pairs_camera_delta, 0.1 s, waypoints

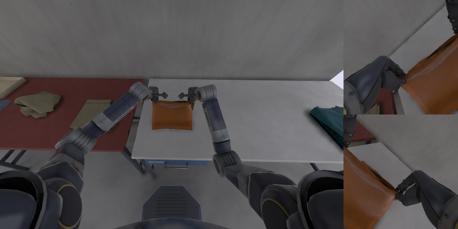R 117 -87 723, -2 49 87, -12 -87 48, 4, tips 15 34 125, 22 53 127, 5 52 127, -13 47 122, -27 49 110. L -100 -90 726, 2 49 87, -15 87 -48, 1, tips 16 -36 125, 22 -53 126, 5 -51 125, -13 -47 121, -27 -49 109. Base. Head 0 52. Camera 1482, 0 -62 -79

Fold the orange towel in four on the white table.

R: position x=+0 y=-12 z=-16 rotation rx=+1.9 ry=-0.4 rz=+0.3 grip=-4 thumb thumb_x=+6 thumb_y=+43 thumb_z=-23 index index_x=-4 index_y=-28 index_z=-14 middle middle_x=+0 middle_y=-16 middle_z=-9 ring ring_x=+0 ring_y=+0 ring_z=+0 little little_x=+0 little_y=+1 little_z=+0 | L: position x=+0 y=-12 z=-16 rotation rx=+1.9 ry=+0.0 rz=+0.0 grip=-1 thumb thumb_x=+5 thumb_y=-42 thumb_z=-24 index index_x=-4 index_y=+26 index_z=-13 middle middle_x=+0 middle_y=+11 middle_z=-6 ring ring_x=+0 ring_y=-1 ring_z=+0 little little_x=+0 little_y=+0 little_z=+0 | base forward=+0 left=+0 turn_left=+0.0 | head pan=-0.1 tilt=+0.0
